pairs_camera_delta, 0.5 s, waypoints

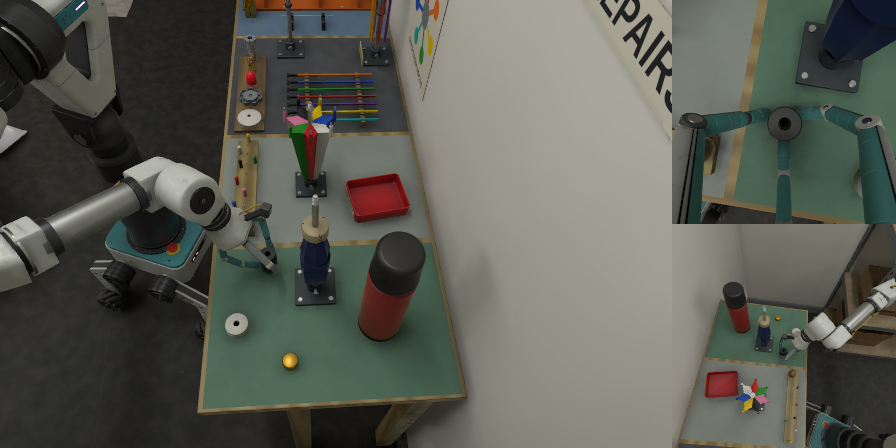R -148 79 984, 31 45 84, -26 89 -38, 34, tips 0 -23 199, 20 12 199, -20 12 199. Base. Camera 911, 4 -54 -84

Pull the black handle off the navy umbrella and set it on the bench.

position x=+1 y=+1 z=+0 grip=-15 thumb thumb_x=+0 thumb_y=+15 thumb_z=-4 index index_x=-19 index_y=-14 index_z=-7 middle middle_x=+19 middle_y=-12 middle_z=-7 | base forward=+0 left=+0 turn_left=+0.0
